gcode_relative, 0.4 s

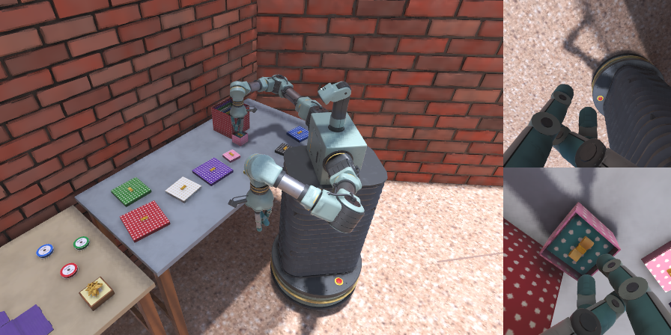R 427 -412 920, 0 0 -100, 56 83 0, 29, tips 0 34 130, 13 12 155, -15 8 155. L 402 421 1085, 0 0 -100, 69 -72 0, 32, tips 0 -34 130, 16 -14 157, -15 -7 155. Base. Camera 487 1148 1936, -6 -76 -64, -100 9 -1

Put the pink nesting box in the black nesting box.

T1 G91 G1 X-1.3 Y0.9 Z2.0 A0.1 B0.1 C31.1 S29.1
T2 G91 G1 X0.0 Y0.0 Z0.0 A0.0 B0.0 C0.0 S32.4
